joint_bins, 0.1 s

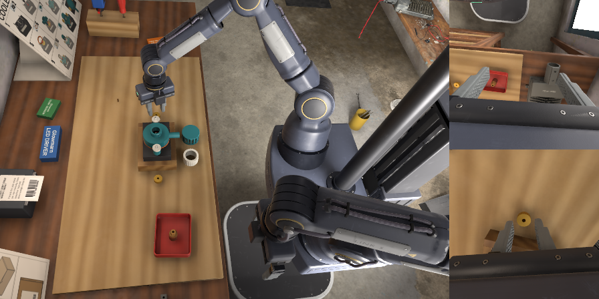R joints 21 41 10 88 -33 51 -104, 513 -330 60, 1 1 -100, -93 -36 -1, 33. L joints -27 -9 -8 115 -21 81 23, 296 217 299, 0 0 -100, 0 100 0, 110. Torso joints 514. Base. Camera 491 411 1013, -17 -51 -84, -99 12 12

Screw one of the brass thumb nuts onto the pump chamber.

129 131 127 127 127 125 128 77 128 128 128 128 128 128 128 255 128 128 128 128
